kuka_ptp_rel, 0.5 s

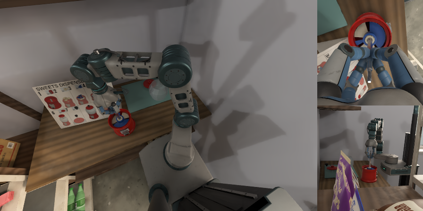R joints 35 -97 12 90 1 78 -55, 374 236 223, 0 0 -100, -45 89 0, 8, tips 0 -12 156, 10 0 157, 0 15 156, -16 0 156. Torso joints 586. Base. Camera 6 134 706, 51 -22 -83, -39 -92 0

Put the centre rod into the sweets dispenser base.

PTP_REL {A1 2.47, A2 -2.48, A3 1.96, A4 -2.55, A5 -0.42, A6 0.58, A7 61.99}
GRIP(0.0)
